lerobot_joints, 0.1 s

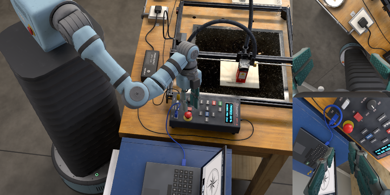R joints 7 60 101 44 -113 98, 287 -522 1043, -16 -31 -94, 99 -8 -14, 32. L joints 69 0 46 0 -115 0, 552 212 1126, 0 0 -100, 0 -100 0, 120. Torso joints 496. Camera -251 -1058 2184, 31 48 -82, 80 -60 -5
{"right_j1.pos": 6.9, "right_j2.pos": 60.1, "right_j3.pos": 100.7, "right_j4.pos": 44.1, "right_j5.pos": -113.3, "right_j6.pos": 97.5, "right_grip.pos": 27, "left_j1.pos": 68.6, "left_j2.pos": -0.1, "left_j3.pos": 46.2, "left_j4.pos": -0.1, "left_j5.pos": -114.7, "left_j6.pos": 0.0, "left_grip.pos": 100, "t1.pos": 495.8}

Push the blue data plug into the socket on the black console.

{"right_j1.pos": 7.4, "right_j2.pos": 60.6, "right_j3.pos": 100.8, "right_j4.pos": 54.2, "right_j5.pos": -109.3, "right_j6.pos": 116.4, "right_grip.pos": 27, "left_j1.pos": 68.6, "left_j2.pos": 0.0, "left_j3.pos": 46.2, "left_j4.pos": 0.0, "left_j5.pos": -114.7, "left_j6.pos": 0.0, "left_grip.pos": 100, "t1.pos": 495.8}
